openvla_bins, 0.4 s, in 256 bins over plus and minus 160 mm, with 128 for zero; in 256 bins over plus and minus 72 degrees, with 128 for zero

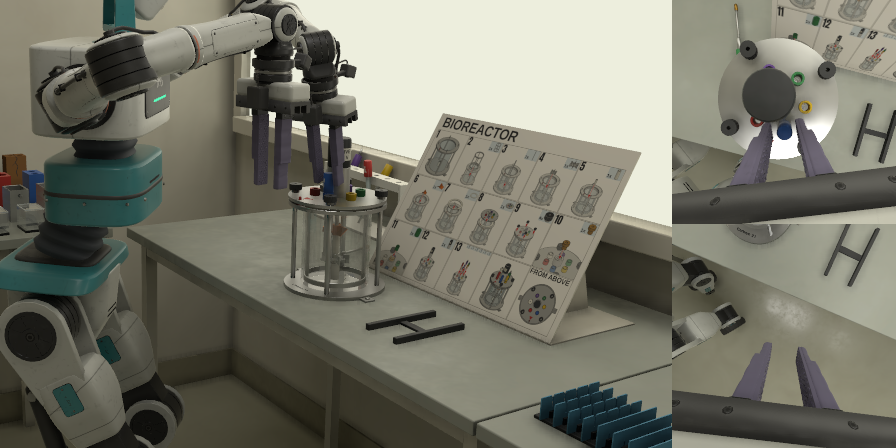R -111 -75 1642, -4 97 24, 75 19 -64, 36. L -15 -92 1915, 8 91 40, 85 15 -51, 34. Base. Camera 607, 4 -97 -24

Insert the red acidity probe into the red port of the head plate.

128 128 128 128 128 128 72 86 92 128 130 132 128 68 128 128 128
